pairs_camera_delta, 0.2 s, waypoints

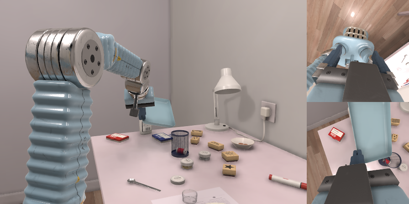R -41 47 891, 5 63 78, 100 -10 2, 2. L -479 25 429, 2 98 17, 73 -13 67, 94. Camera 1010, -2 -98 -18

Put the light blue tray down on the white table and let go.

R: position x=+2 y=-4 z=-3 rotation rx=+3.2 ry=-0.5 rz=+2.3 grip=-1 | L: position x=+0 y=+0 z=+0 rotation rx=+0.1 ry=+0.0 rz=+0.0
